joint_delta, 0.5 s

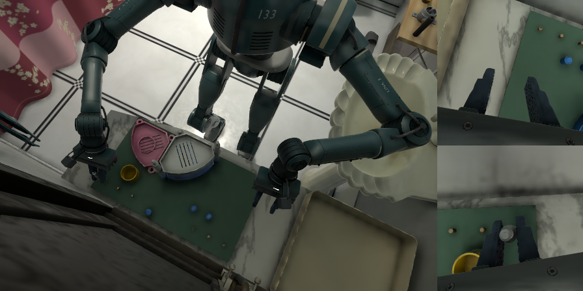R joints 60 37 -63 78 -129 65 28, 642 -223 74, 51 9 -86, 17 -99 0, 16. L joints 72 62 -73 117 -122 80 60, 498 272 155, 47 4 -88, 9 -100 0, 40. Torso joints 370. Base. Camera 655 178 899, -33 -13 -94, -45 89 3

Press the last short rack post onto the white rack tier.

R511550495729491618633484 B500500500
